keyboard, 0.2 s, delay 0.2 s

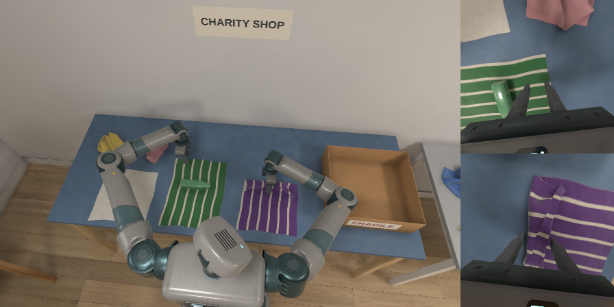R 181 1381 667, 0 100 0, -11 0 -99, 71. L -264 1336 810, 0 100 2, 10 -2 99, 39. Base. Camera 2245, -1 85 53, 100 2 0

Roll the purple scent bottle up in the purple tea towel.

R> x1 L> a1 w1
